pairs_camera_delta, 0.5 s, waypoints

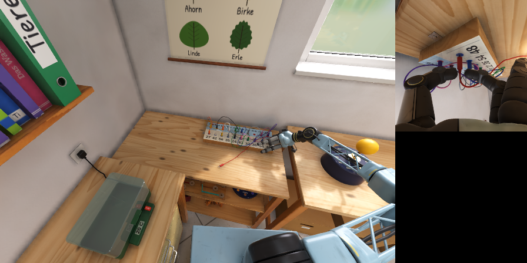R 504 59 1130, -49 13 87, -76 42 -49, 14, tips 0 -20 158, 30 119 162, 0 18 160, -30 124 157. Base. Camera 931, 0 -70 -72

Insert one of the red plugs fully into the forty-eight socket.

position x=+0 y=+0 z=+0 rotation rx=+0.0 ry=+0.0 rz=+0.0 grip=-14 thumb thumb_x=+0 thumb_y=+7 thumb_z=+0 index index_x=+0 index_y=+6 index_z=-5 middle middle_x=+0 middle_y=-9 middle_z=+0 ring ring_x=+0 ring_y=+0 ring_z=+0 | base forward=+0 left=+0 turn_left=+0.0
